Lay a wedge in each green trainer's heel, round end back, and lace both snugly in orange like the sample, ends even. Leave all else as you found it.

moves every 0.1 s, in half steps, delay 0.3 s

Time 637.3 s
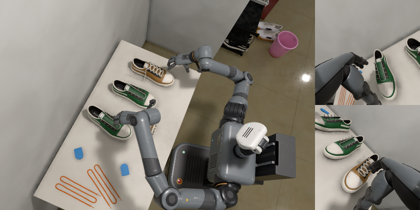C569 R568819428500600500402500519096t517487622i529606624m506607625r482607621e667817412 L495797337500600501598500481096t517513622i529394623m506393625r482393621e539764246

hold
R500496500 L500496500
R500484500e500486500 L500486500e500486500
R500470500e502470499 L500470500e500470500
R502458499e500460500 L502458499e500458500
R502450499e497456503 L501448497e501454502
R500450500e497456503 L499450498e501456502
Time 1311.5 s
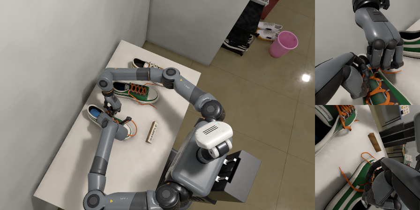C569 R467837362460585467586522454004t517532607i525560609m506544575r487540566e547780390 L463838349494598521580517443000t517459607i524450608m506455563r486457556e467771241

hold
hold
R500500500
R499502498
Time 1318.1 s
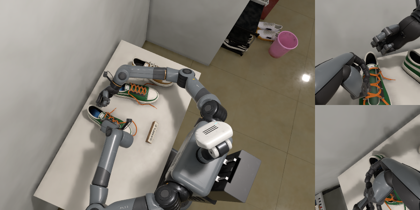C569 R456814359472514405453584526000t516540607i524550608m506544569r487541561e572793398 L472828343509589546597503475000t516460607i524449608m506456568r487459561e469773229

Rt501493501i501509501m500500505r500499505
R500498500500498500500t500492501i501510501m500500505r500499505
Rm500500504
Rt500497500 L500500500
hold
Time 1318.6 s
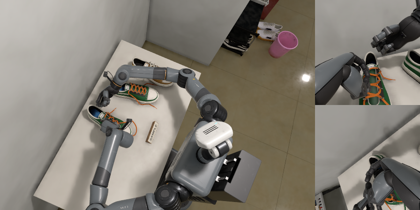C569 R456814359472514405453584526000t517534608i525558609m506544573r487540565e572792398 L472828343509589546597503475000t516460607i524449608m506456568r487459561e469773229

Rt501501500i500499500
R501490502499502498500 L493500492492510507500
R501472502499504496500 L478498476478528521500
R503470503497510486500 L474504482473536530500
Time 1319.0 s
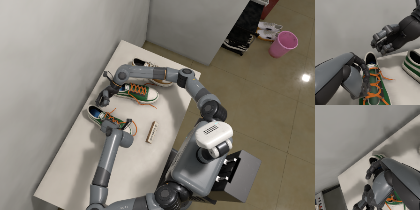C569 R456814359472514405453584526005t517531608i525561609m506544575r487540566e571792398 L471828343509589546597503475000t516460607i524449608m506456568r487459561e469773229

R509490501494522472500 L487516510475534529500
R511508502493530464500 L500526534479528523500
R512514504491532461500 L507532545485520517500
R513514501490532459500 L506534536491512510500
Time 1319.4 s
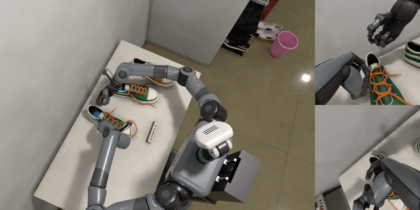C569 R457809359465515407465590527003t517533608i525560609m506544575r487540566e572789401 L467830340500596529587514452000t516460607i524449608m506456569r487459561e468768230

R513514499490532459500e493484505 L501534519
R512512498490532459500 L494524507
R511514496490532459500 L489512504t501498499i500502499
R510512498490532459500 L485502506t501496498i500503498m500500499r500499499
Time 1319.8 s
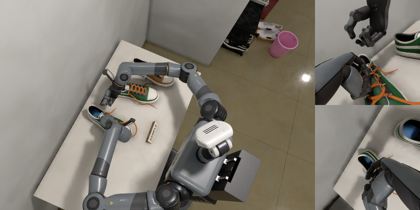C569 R459812361449521417499597524003t517533608i525560609m506544575r487540566e573784403 L468837347494598521580517442000t516460607i524449608m506456569r487459561e467771239

R511512502490532459500 L483496507m500500497r500499498
R511512500492532458500 L485496506i500504498r500499497
R510512498492532458500 Lm500500497
R508510499490532459500 Lm500499498r500499498
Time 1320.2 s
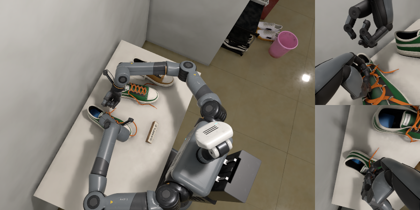C569 R461816361438532428534593513003t517533608i525560609m506544575r487540566e570781403 L465838349495597522580517443000t516459607i524450608m506456567r487458560e467771240

R508512499490534459500 L500498500m500499498r500499498
R509512501491534461500
R508512499491532461500
R509512501490532459500
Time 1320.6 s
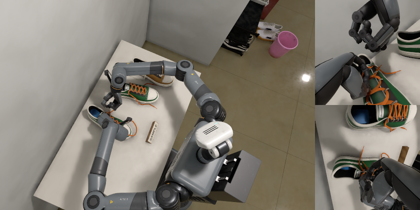C569 R463819361434550443565576491003t517533608i525560609m506544575r487540566e565778402 L464838349495597522580517443000t516459607i524450608m506455564r486457557e467771240

R506510500490532459500
R506512500490532459500
R506512500491532461500
R506512500491532461500
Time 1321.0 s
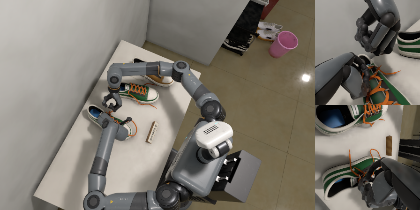C569 R465822361439564453579555472003t517533608i525560609m506544575r487540566e560777399 L464838349495597522580517443000t516459607i524450608m506455564r486457556e467771240

R506512500490532459500
R504508500494524468500
R503504501499512486500
R502502499
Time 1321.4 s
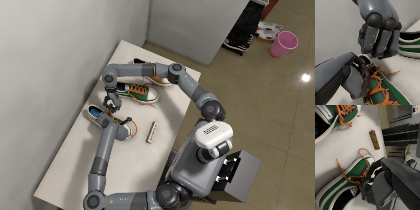C569 R467825361450578461581527449003t517533608i525560609m506544575r487540566e554778396 L464838349495597522580517443000t516459607i524450608m506455564r486457556e467771240

hold
hold
hold
R501518502500496500500
